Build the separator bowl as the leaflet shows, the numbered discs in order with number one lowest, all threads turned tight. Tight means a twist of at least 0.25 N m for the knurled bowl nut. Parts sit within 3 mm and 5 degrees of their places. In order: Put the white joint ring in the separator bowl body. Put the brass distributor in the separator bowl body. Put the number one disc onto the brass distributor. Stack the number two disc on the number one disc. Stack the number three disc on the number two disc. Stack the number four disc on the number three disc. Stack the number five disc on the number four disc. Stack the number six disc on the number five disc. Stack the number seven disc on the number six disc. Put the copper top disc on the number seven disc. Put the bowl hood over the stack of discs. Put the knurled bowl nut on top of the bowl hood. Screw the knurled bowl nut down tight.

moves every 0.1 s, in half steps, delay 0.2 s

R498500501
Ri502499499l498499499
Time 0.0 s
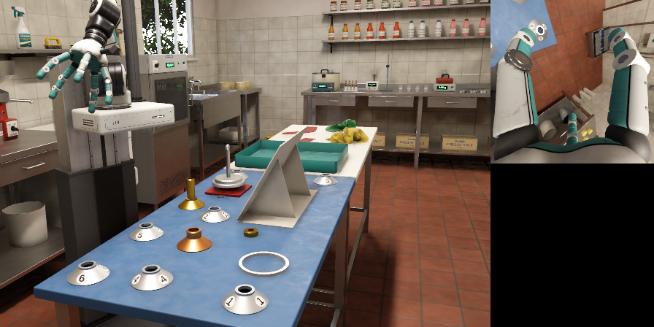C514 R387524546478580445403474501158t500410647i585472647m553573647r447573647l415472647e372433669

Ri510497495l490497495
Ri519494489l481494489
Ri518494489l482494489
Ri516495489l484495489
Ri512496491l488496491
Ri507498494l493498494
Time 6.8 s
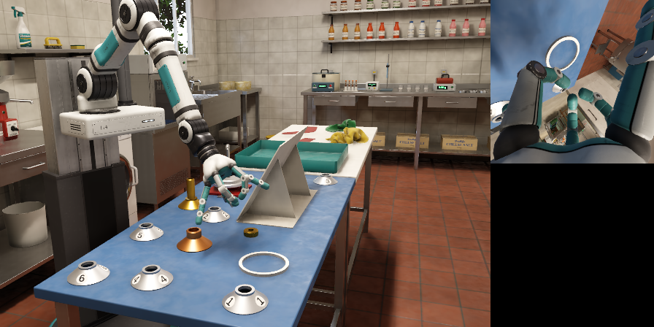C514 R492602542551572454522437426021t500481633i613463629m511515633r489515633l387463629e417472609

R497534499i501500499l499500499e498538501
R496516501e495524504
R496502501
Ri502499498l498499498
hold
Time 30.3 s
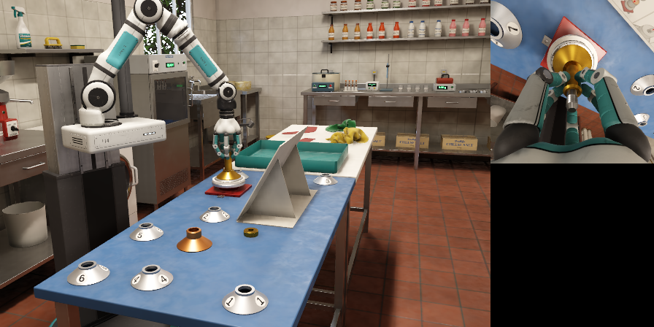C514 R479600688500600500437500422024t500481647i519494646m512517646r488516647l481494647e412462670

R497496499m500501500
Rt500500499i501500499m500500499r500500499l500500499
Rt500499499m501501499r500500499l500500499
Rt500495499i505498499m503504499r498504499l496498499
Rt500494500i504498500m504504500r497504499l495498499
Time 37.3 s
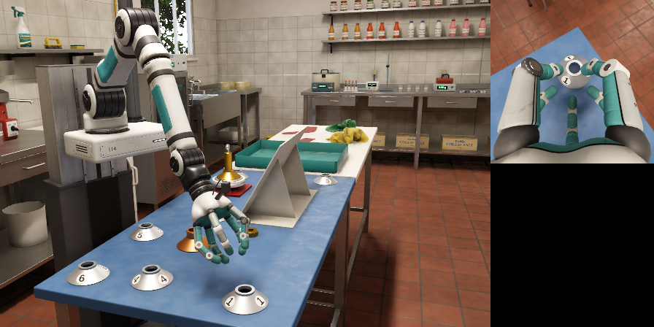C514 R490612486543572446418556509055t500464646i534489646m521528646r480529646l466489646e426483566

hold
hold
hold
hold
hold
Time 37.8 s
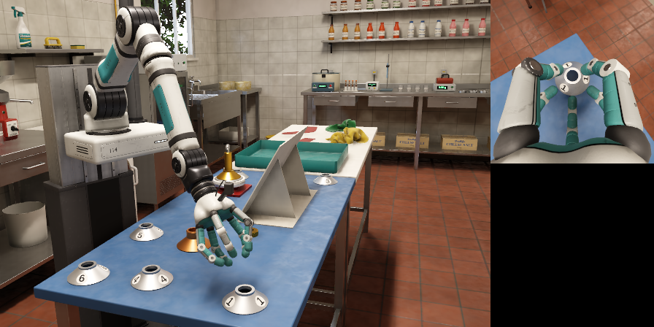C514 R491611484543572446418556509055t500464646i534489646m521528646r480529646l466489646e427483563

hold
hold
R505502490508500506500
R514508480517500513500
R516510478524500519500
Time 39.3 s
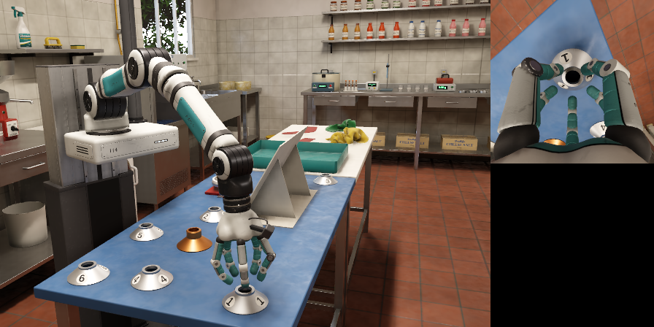C514 R496621477506600494404507527055t500464646i534489646m521528646r479529646l466489646e435509553

R500530500
R498518501
hold
R498498501
R498498501
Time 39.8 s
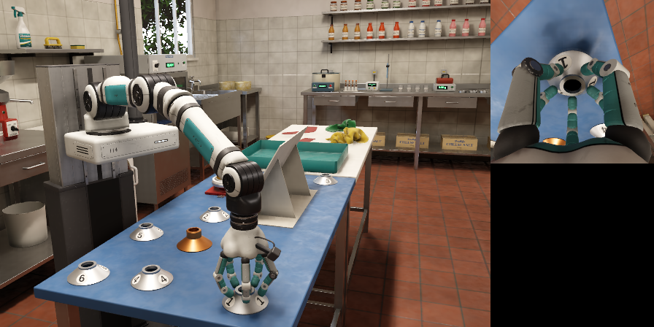C514 R497629476500600500404500527055t500464646i534489646m521528646r479529646l466489646e438526550

hold
Rt500503500i497501500m498498500r502497500l503501500
Rt500506500i494502500m496495500r504494500l507502500
Rt500510500i491503500m494492500r506492500l510503500
Rt500500499i499500500m500499500r501499500l501501500
Rt500503499i494502498m497495498r503495498l506502498
hold
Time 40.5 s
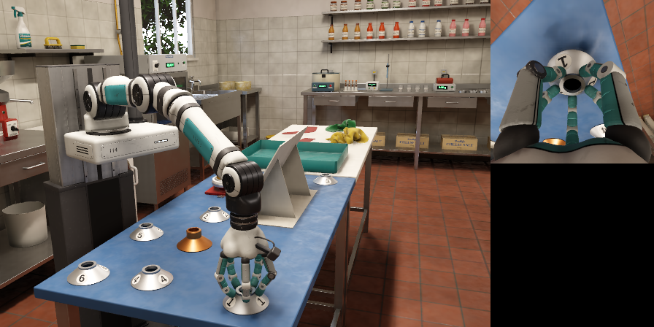C514 R497628476500600500404500527043t500471646i529491647m517524647r483524647l472491647e438526550

R497488503r503496498
R497468503r502497498
R496456512497500497500t500501499l503501498
R491458530494498494500
R487466547488496489500r501498499
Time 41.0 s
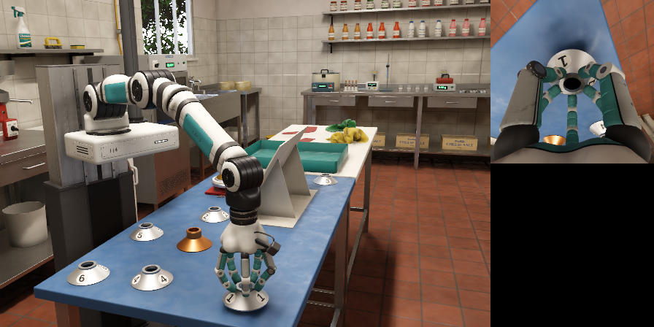C514 R496623477501600499404501527040t500471646i528491646m517523646r484522645l473491646e437519551

R485472549483496487500
R485474549482498485500
R486476551482498485500
R486472558479496482500
R487468566476494479500l502501499
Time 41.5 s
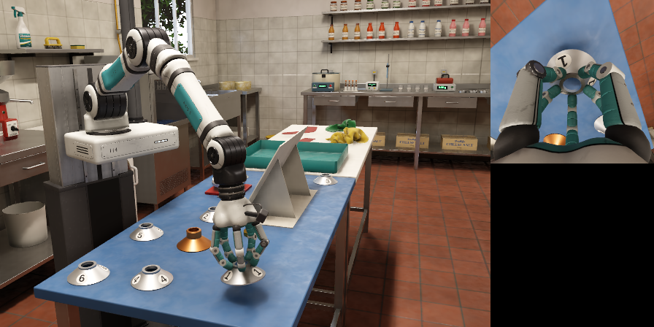C514 R494617488512598486404515523040t500471645i528491646m516522646r484522645l473491645e434496558

R484466571473492476500
R482464578469492472500
R484458590469492471500
R486454600471490472500
R488448608481486481500
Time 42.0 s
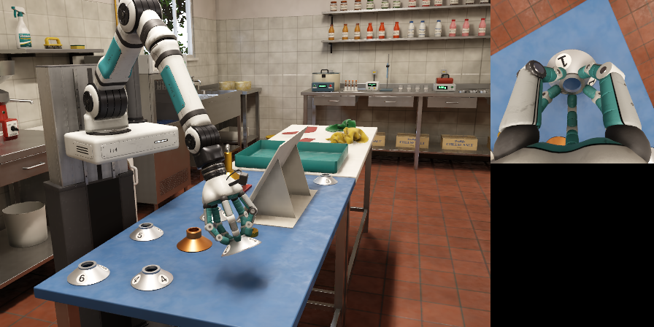C514 R491606509538584461410544508040t500471645i528491646m516522646r484522645l473491645e425471576

R492446611493484492500
R494444612499482498500
R497444613503480501500
R501444612503480501500
R503444613503478501500
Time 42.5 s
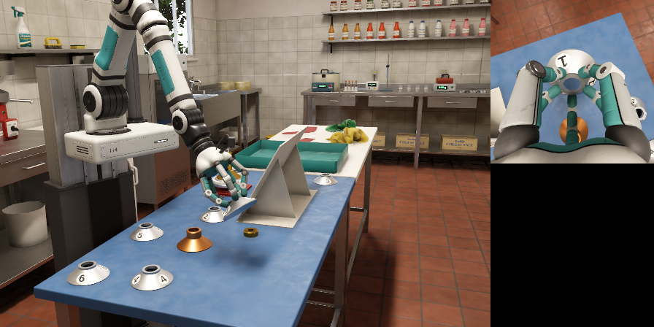C514 R489593535550577460415552492040t500471645i528491646m516522646r484522645l473491645e417459591

R506446614503476501500
R508446614503474503500
R509446613505474509500
R512448614506472513500
R513452618506472511500i496501498r501499500
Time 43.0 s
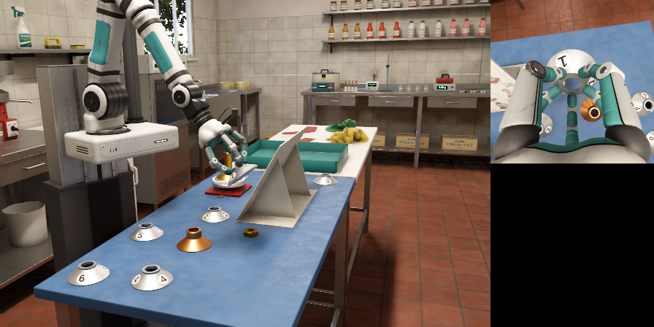C514 R490579566556578473417550475040t500471645i528491646m516522646r484522645l473491645e401450609

R515456622504470505500
R515460624502468499500
R511464625501468496500i497501499r502498499l503500500
R510468626500468494500
R506476627501466496500l503500499
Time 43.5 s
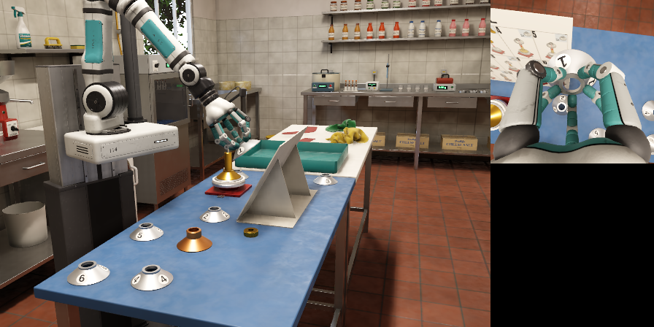C514 R494566601558581491426547452040t500471645i527491646m516522646r483523646l472491646e382448619

R502484628502466499500
R496492630503466501500
R489500629503466501500m499497498r501498499
R483506629501466508500l502501499
R478512626494466525500
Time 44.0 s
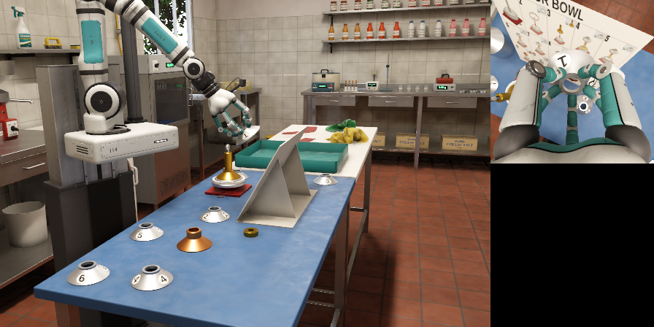C514 R493563635559580509445548432040t500471645i527491646m516522645r484522646l473491646e379448618

R475518623489468542500m499498499
R473524619485468554500
R472526615479468556500
R470528610478470552500
R471528601479474543500
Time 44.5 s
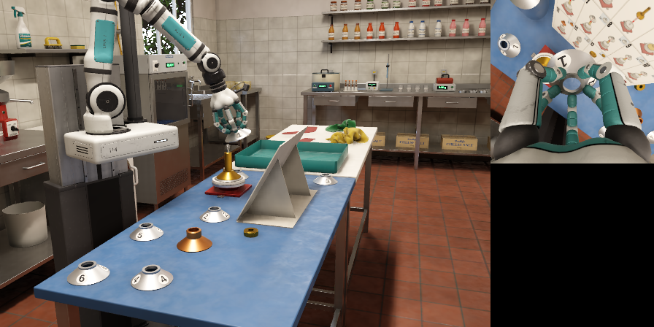C514 R485570667523597510455520413040t500471645i527491646m516522645r483522645l473491646e396449625

R476524584486478528500
R482518565494484513500
R488510540499490504500
R494504519m499499499
hold
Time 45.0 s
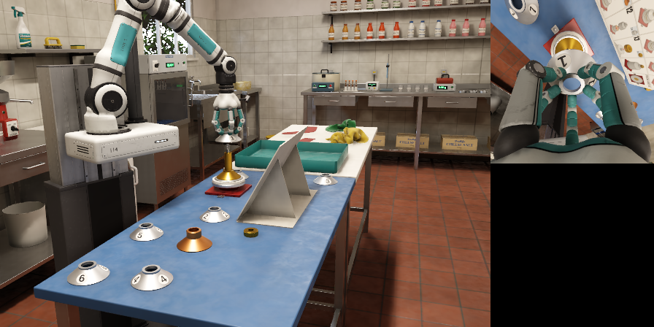C514 R479576687500600500469500405040t500471645i527491646m516522645r483522645l473491646e410454638

R500500500
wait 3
Rm499499500
hold
R499498496
hold
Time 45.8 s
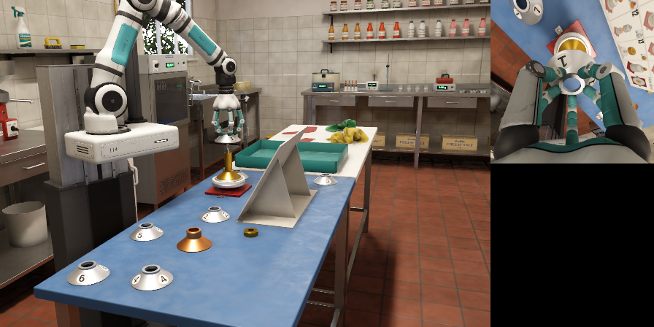C514 R479576688500600501469501405040t500471645i527491646m516522645r483522645l473491646e411455639

hold
R499518496
R497538497
R497552497
R499556498i497501498
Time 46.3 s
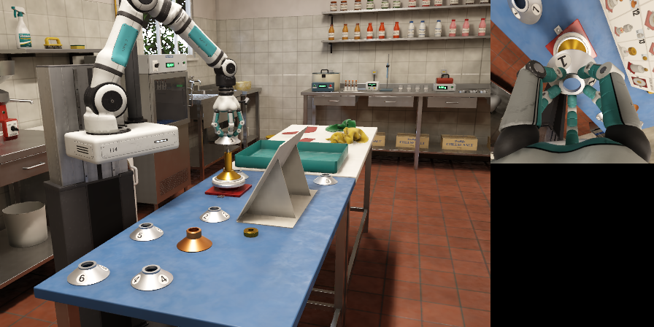C514 R479580688500600501469501405040t500471645i527491646m516522645r483522645l473491646e413456640

R499558498
R497556499
R497554499i497501499
R499556498
R499560498
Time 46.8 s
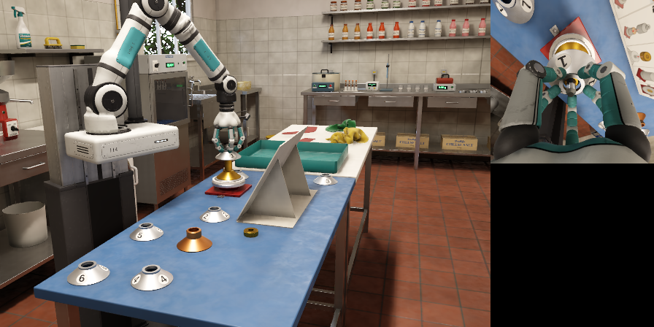C514 R479596688500600500469500405040t500471645i527491645m516522645r483522645l473491646e420461646

R499560498
R497548499
R497530499
R497512499
hold
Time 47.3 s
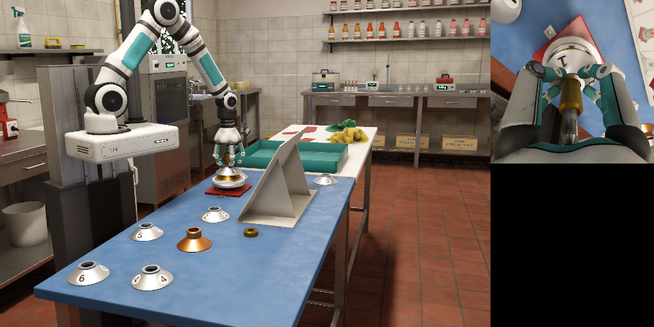C514 R479610688500600501469501405040t500471645i527491645m516522645r483522645l473491646e428467651

R499498498
R499498498
Ri498501499
Ri499500500m500499500r500499500l501500500
Rt500499500i501500500m500501500r500501500l499500500
hold
Rt500499500i501500500m501501500r499501500l499500500
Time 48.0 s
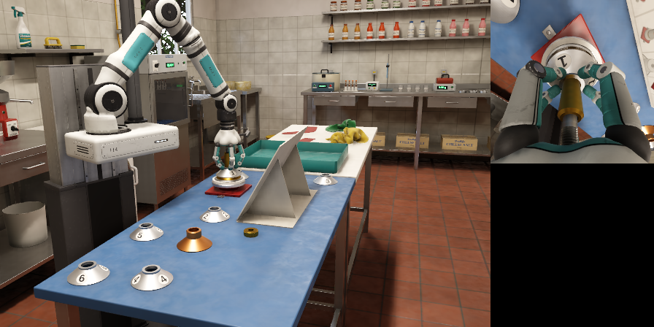C514 R479611688500600501469501405041t500471645i528491646m516523645r483523646l472491646e428467651

Rt500499500m501501500r499502500l499500500
Rt500498501i502499501m502502501r498503501l498499501
Rt500497501i504499501m503504501r497504501l497499501
Rt500496501i505499501m503504501r497504501l496499501
Rl496499500
Rt500497500m502502500
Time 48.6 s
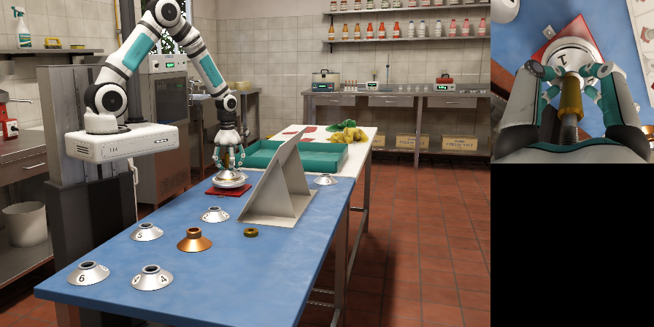C514 R479611688500600501469501405048t500468646i530490646m518526646r481526646l470490646e428467651

hold
Rt500499500m501501500
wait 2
R499476498
R499450498498500501500
R497430499
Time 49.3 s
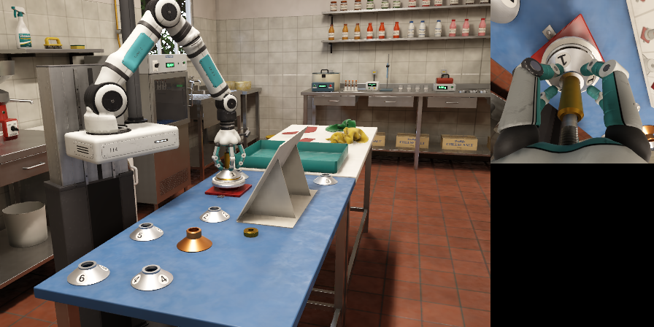C514 R479610688500600501469501405054t500464646i533489647m521528646r480528647l466489646e428467651

R497420499
R497414499502500499500
R499416496502500495500
R500424481509504489500
R499436460514508480500
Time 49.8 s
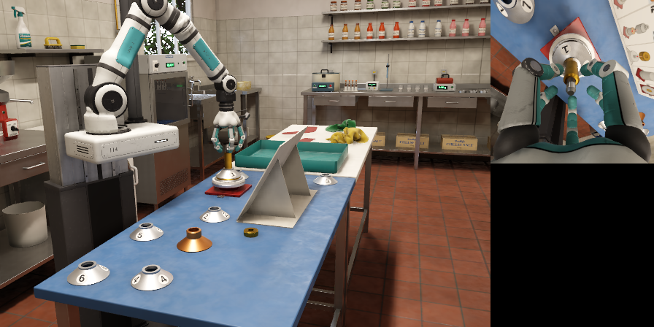C514 R479590688501600501469501405054t500464646i533489647m521528646r480528647l466489646e418459644

R497456437518512473500
R496478421519516468500
R493506405517520469500
R488530396510524475500
R485548395502526493500
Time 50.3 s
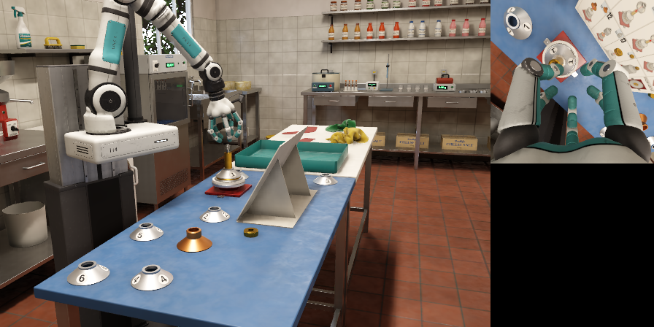C514 R479578673524596514462523410054t500464646i533489647m521528646r480528647l466489646e400450629

R484558398497526510500
R483564400493526517500
R483564400492528520500
R480564399494528519500
R480562399495530516500
